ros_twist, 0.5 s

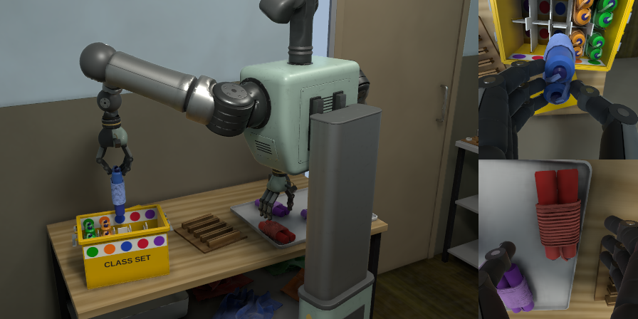R 355 -240 113, 0 5 -100, 8 100 5, 101, tips 0 -60 145, 23 59 147, 0 58 147, -23 59 147. L 586 293 353, 0 0 -100, 38 92 0, 26, tips 0 21 144, 23 -21 147, 0 -22 146, -23 -17 146. Base. Camera -862 1020 963, 71 -62 -35, -66 -75 -1

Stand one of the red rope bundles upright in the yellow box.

right_twist: {linear: {x: -0.001, y: 0.007, z: -0.056}, angular: {x: 0.00, y: 0.00, z: -0.03}}
right_gripper: {position: 0.087}
right_thumb: {thumb_x: 0.000, thumb_y: 0.016, thumb_z: 0.000}
right_index: {index_x: 0.000, index_y: -0.016, index_z: 0.000}
right_middle: {middle_x: 0.000, middle_y: -0.017, middle_z: 0.000}
right_ring: {ring_x: 0.000, ring_y: -0.016, ring_z: 0.000}
left_twist: {linear: {x: 0.000, y: 0.000, z: -0.085}, angular: {x: -0.02, y: 0.00, z: 0.03}}
left_gripper: {position: 0.011}
left_thumb: {thumb_x: 0.000, thumb_y: 0.000, thumb_z: 0.000}
left_index: {index_x: 0.000, index_y: 0.000, index_z: 0.000}
left_middle: {middle_x: 0.000, middle_y: 0.000, middle_z: 0.000}
left_ring: {ring_x: 0.000, ring_y: 0.000, ring_z: 0.000}
cmd_vel: {linear: {x: 0.000, y: 0.000}, angular: {z: 0.000}}
